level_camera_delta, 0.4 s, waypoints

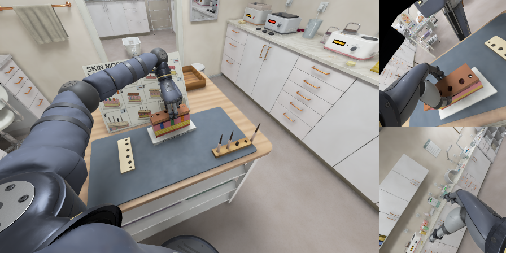R 567 34 17, 59 0 81, 80 11 -59, 96, tips 15 -12 123, 21 106 124, 4 106 125, -13 107 122, -28 104 102. L -87 428 490, 0 100 0, -46 0 89, 48, tips 15 -13 125, 24 -76 125, 6 -76 125, -10 -43 56, -22 -42 51. Base. Head 25 47. Camera 557, 0 73 69, 100 0 0

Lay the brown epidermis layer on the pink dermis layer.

R500500500 L500508500500500500485t502467492i499517497m499517495r500500500l501501501 B500500500 E499500
